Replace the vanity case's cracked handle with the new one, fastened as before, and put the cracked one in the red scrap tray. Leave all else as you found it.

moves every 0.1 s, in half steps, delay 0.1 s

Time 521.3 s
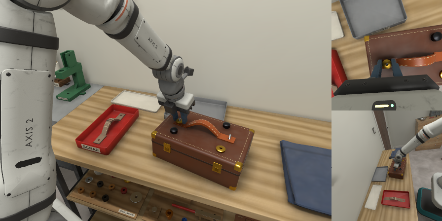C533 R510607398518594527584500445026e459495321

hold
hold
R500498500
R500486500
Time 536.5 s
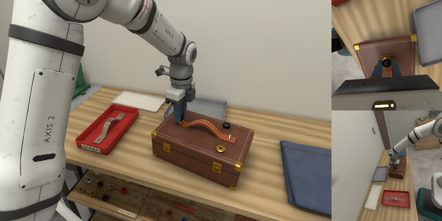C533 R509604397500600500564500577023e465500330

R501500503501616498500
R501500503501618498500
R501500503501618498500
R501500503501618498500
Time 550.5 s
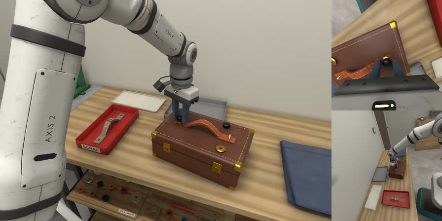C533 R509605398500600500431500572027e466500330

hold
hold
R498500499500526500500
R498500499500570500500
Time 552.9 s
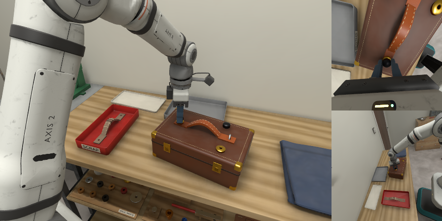C533 R509605397499600500485500401023e466500330

R503500499499618497500
R503500499499618497500
R503500499499618497500
R503500499499618497500
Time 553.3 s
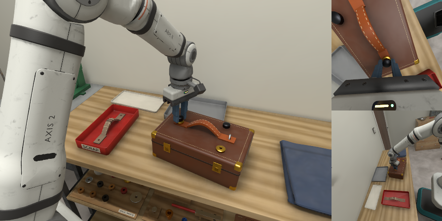C533 R509605398500600500417500445023e465500330

R503500499501618498500
R501500498501618498500
R501500498501594498500
R501500498498548499500
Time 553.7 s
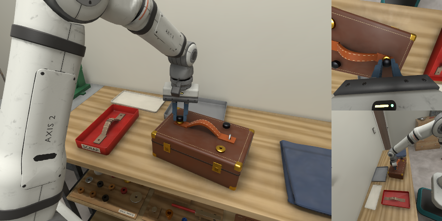C533 R509605398499600500403499524023e466500330

R500500500498514499500
hold
hold
R500500500501500498510
R500500500501500498509
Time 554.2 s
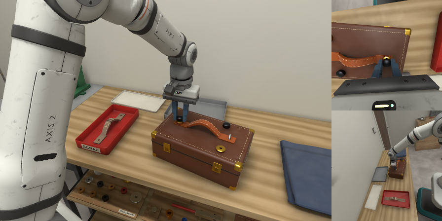C533 R509605398499600500407499536023e466500330

hold
hold
R500500500500474500500
R501500498499430502500
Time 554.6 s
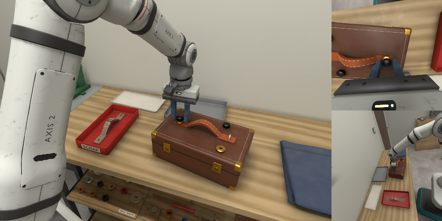C533 R509605398500600500407500536032e466500330

R501500498499398502500
R500498500500386500500
R500498500500384500500
R498500499499384502500
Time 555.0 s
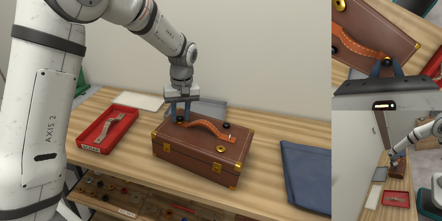C533 R509605397500600500403500475032e466500330

R500500500499384502500
R500500500499384502500
R500498500500384500500
R500500500502384501500
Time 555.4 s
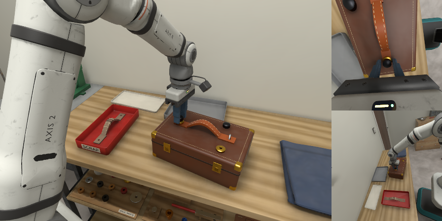C533 R509605397500600499453500412032e465500330

R500500500501384503500
R501500498499384502500
R500500500499384502500
R500500500500384500500
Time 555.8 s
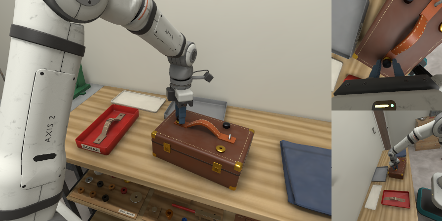C533 R509605397500600500533500406032e466500330

R500500500500384500500
R500500500500384500500
R500498500499384502500
R500498500499384502500
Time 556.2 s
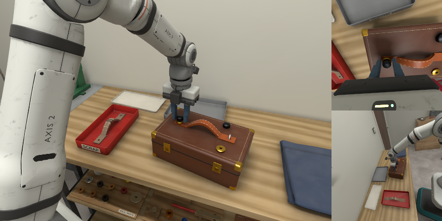C533 R509605398500600500592500460032e465500330

R500500500499384502500
R498500499500384500500
R500500500500384500500
R500500500500384500500
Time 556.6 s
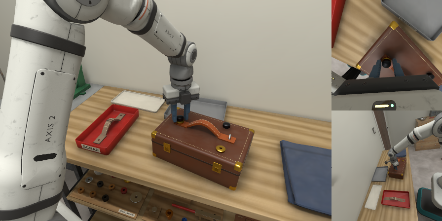C533 R509605398500600500592500540032e466500330

R500500500499384502500
R500500500499384502500
R500498500501384503500
R500500500502384501500
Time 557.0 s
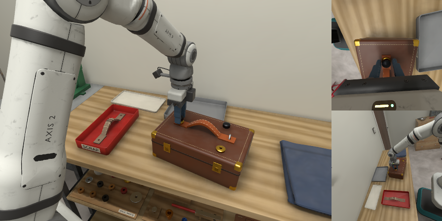C533 R509605398500600500532500595032e466500330

R500500500500408500500
R498500499500452500500
hold
hold
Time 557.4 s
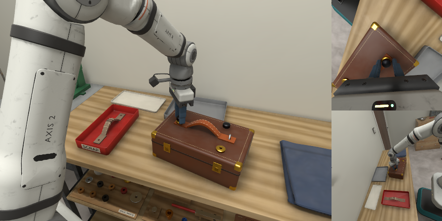C533 R509605398500600500471500596032e466500330

hold
R500500500500500500468
hold
hold
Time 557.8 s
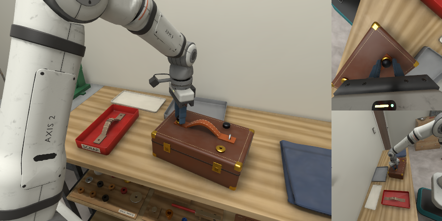C533 R509605398500600500471500596032e466500330

hold
hold
hold
R500498500500526500500
R500498500500570500500
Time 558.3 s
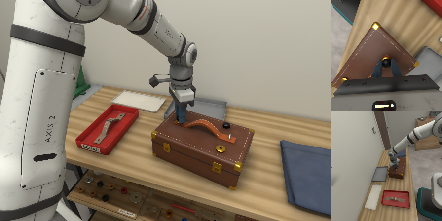C533 R509605397500600500471500596023e466500330

R500498500501604498500
R499498502501616498500
R499498502501616498500
R499498502500616500500
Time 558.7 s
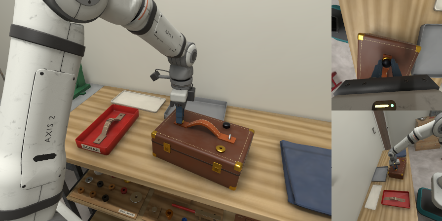C533 R509605397500600500533500595023e465500330

R499498502500618500500
R501498503501618498500
R501498503499616497500
R501498503501616498500
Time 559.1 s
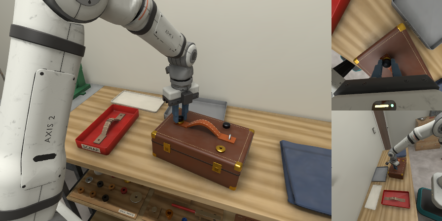C533 R509605397500600500592500540023e466500330

R501498503501618498500
R501498503501618498500
R502498501501618498500
R502498501501618498500
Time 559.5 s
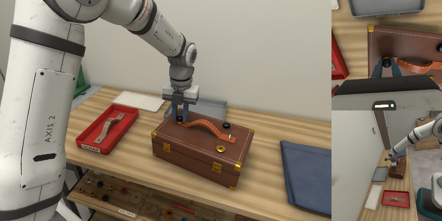C533 R509605397500600500591500459023e466500330

R502498501499616497500
R502498501499616497500
R502498501499618497500
R502498501499618497500
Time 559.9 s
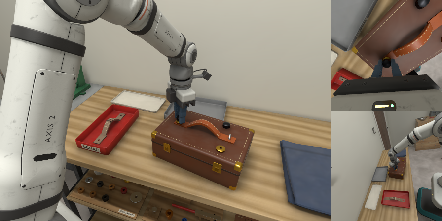C533 R509605397500600500531500405023e466500330

R500498500499594497500
R499498502500550500500
hold
hold
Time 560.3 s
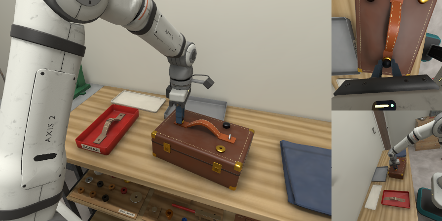C533 R509605397500600499470500404023e466500330

R499498502500502500519
hold
hold
R500500500
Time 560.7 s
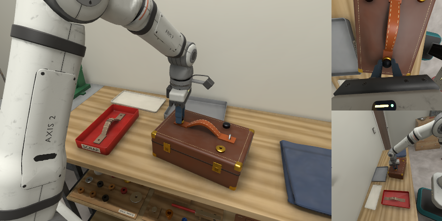C533 R509605398500600500469500405029e466500330

hold
hold
R501498498
R501484498
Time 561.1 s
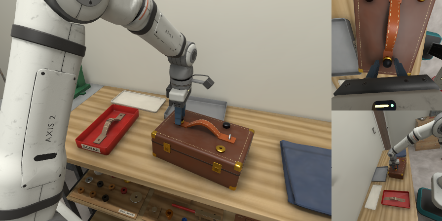C533 R509605398500600500469500405042e466500330

R501468498501496498500
R507456492503488495500
R517454482504478493500
R528462470505470491500
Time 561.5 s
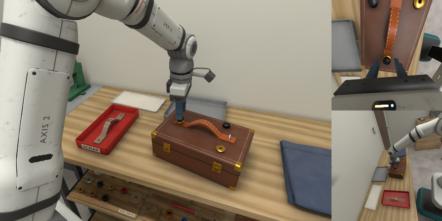C533 R510599396502600501474502403042e464498328

R538470462506464490500
R542480455504462489500
R543488453504462489500
R544494454503462486500
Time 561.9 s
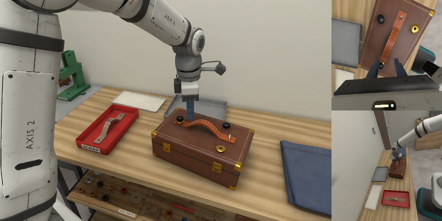C533 R518593388509599506500506400042e462495320

R545498452503462486500
R544502451502462485500
R545506452502464485500
R544508454500464484500
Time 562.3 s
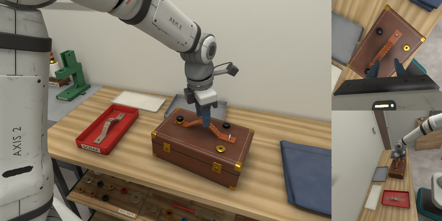C533 R527593379516598512527507404042e460493313

R543512453500464484500
R541514456500464484500
R537516459499466486500
R530520467499476490500
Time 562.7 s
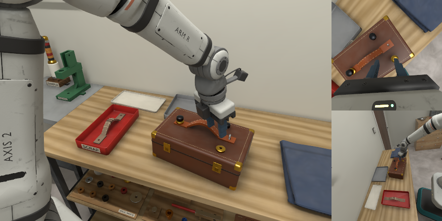C533 R536596369524596517551503414042e461492309

R524520474499486493500
R512514486
R505504496499498497500
hold
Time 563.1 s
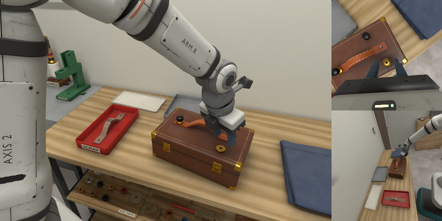C533 R540599365526595519559500419042e462492308

hold
hold
R496514500
R493528501499500502500
R496534500
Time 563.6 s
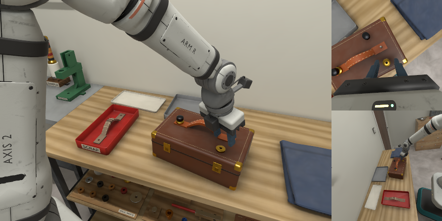C533 R540600365527594519559500419042e463493308

R497530501
R500524500
R500518500
R500512500
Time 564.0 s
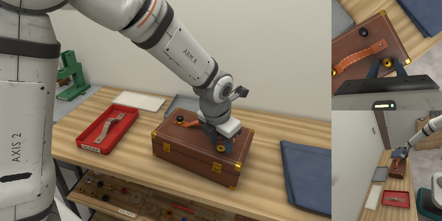C533 R539606365526595519559500419042e465494310

hold
hold
hold
R501498498502500501460
R500498500502500501460
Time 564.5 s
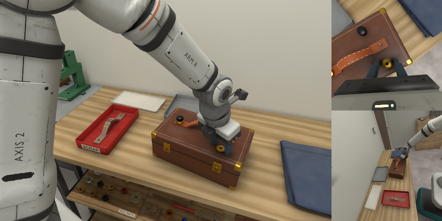C533 R539608365526595519559500419042e466494311

R500500500500500500460
R500500500500500500464
hold
hold
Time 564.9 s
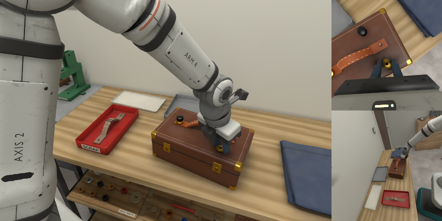C533 R539608365526595519559500419026e466494311

R500492500
R501480503
R508464511500498500500
R519452524500496500500
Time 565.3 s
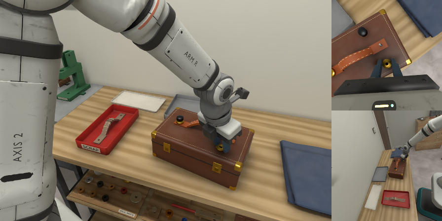C533 R539606365525595519559500419026e465494310

R530448537500494500500
R535452547500492500500
R533470544500492500500
R526492531
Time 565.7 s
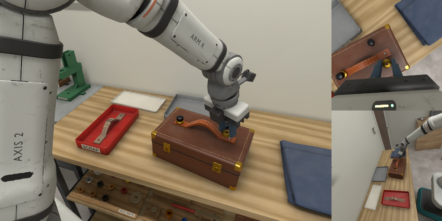C533 R544596372525595520562500422026e466494311

R514504517
R505504507
hold
hold
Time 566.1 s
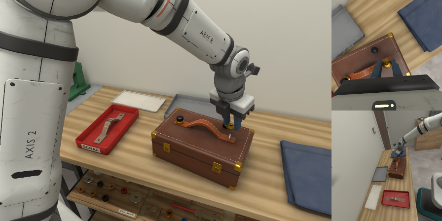C533 R548595377524595521564500423026e469496314

hold
hold
R501514498
R504526497
R503530499
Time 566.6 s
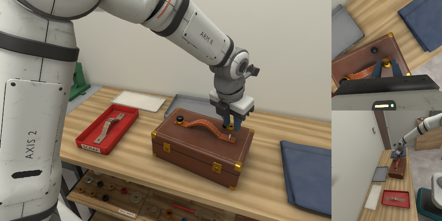C533 R548597376524595521564500423026e470496314

R500524500
R500520500
R500522500
R500524500
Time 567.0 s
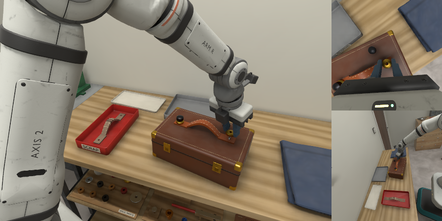C533 R549602376524595521564500423026e472497316

R500524500
R500516500
hold
hold
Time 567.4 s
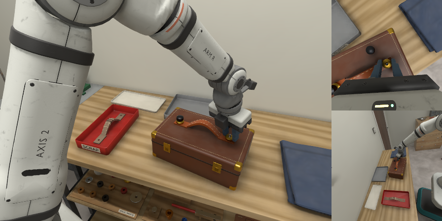C533 R549606376524595521564500423026e474498317

R500500500500498500516
hold
hold
hold
hold
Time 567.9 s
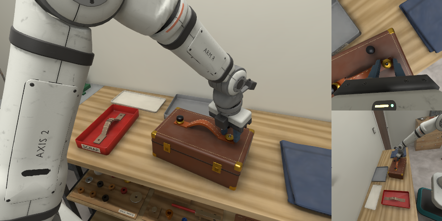C533 R549606377524595521565500424039e474498317

hold
R500496500
R500486500
R500472500498498499500
R498466499495490502500
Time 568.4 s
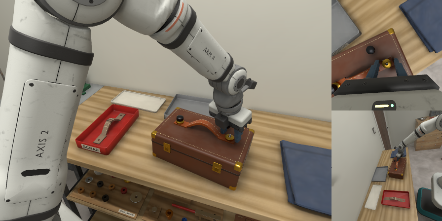C533 R549605377524595521565500424042e474498317

R499468502490482501500
R500470504487474502500
R500468509486470504500
R499468513485468506500
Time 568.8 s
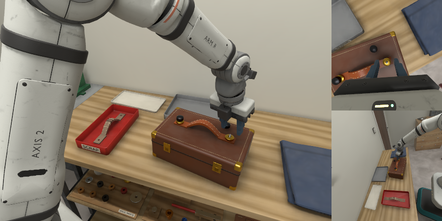C533 R548599377521596518573497432042e472497316

R501472519485466506500
R501480526485466506500
R501484531487468507500
R502494533487468507500
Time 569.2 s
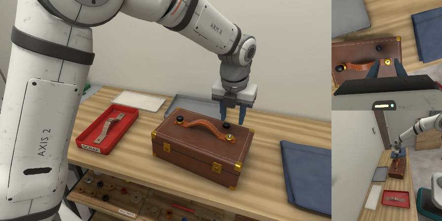C533 R548593381514598512587493451042e474499319

R502502533489466508500
R501510531489466508500
R503516527489468508500
R501522523491468508500
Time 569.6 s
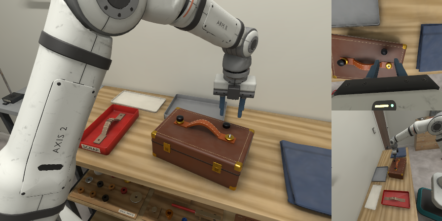C533 R549593387507600506596495474042e479503326

R499528518492470509500
R500528509494478506500
R500524504496486503500
R499512502499492502500
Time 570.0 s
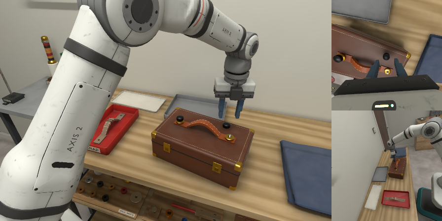C533 R549598391501600501600499494042e484508331

R500504500
hold
hold
hold
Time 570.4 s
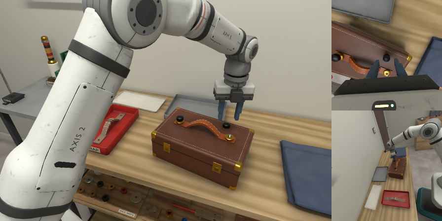C533 R549600391500600500600500498042e485509332

R500514500
R500528500500502500500
R499532502
R497526501
R498522499
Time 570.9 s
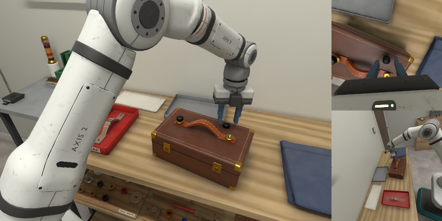C533 R549604391500600500600500497042e486510333

R501520498
R501514498
hold
hold
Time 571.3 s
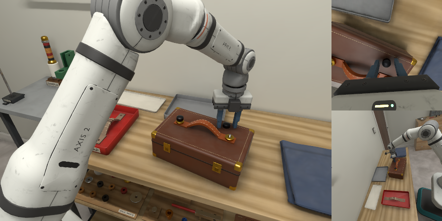C533 R549608391500600500600500497042e487511334

hold
R500498500500500500460
R500498500500500500460
R500500500500500500460
R500500500500500500464
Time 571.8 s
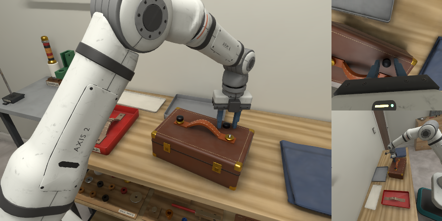C533 R549608391500600500600500497036e487511334

hold
hold
R500492500500498500500
R500478500500496500500
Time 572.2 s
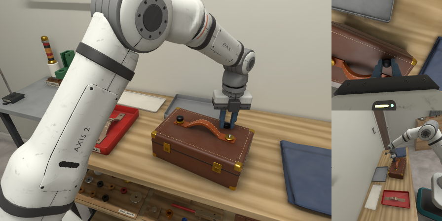C533 R549608391500600500600500497023e487511334

R499464497500490500500
R498458495500480500500
R499456490500470500500
R499454486500464500500
